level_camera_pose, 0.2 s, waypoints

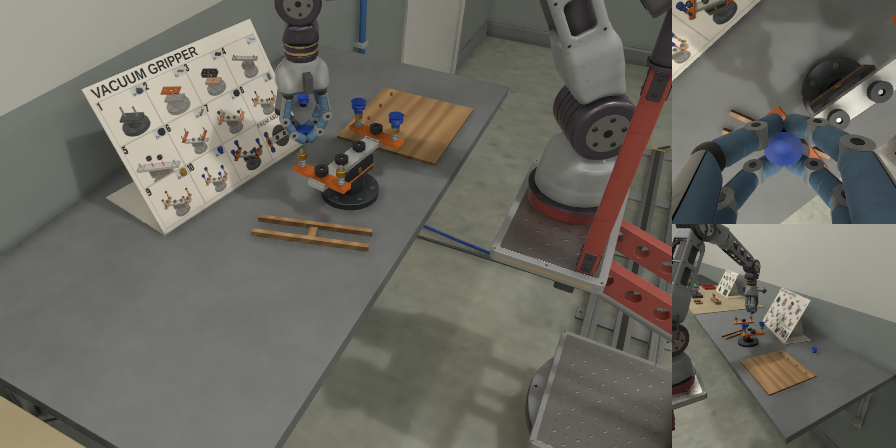R -59 575 945, 0 100 1, 96 0 29, 0, tips 19 -7 146, 18 8 146, -18 7 146, -18 -8 145. Base. Camera 750, 0 65 76, 100 0 0
R485644486500600501596500529000t500500500i500500500m500500500r500500500 B500500500

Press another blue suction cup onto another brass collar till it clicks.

R485643484500600500596500529000t499510496i500485493m500485493r500515493
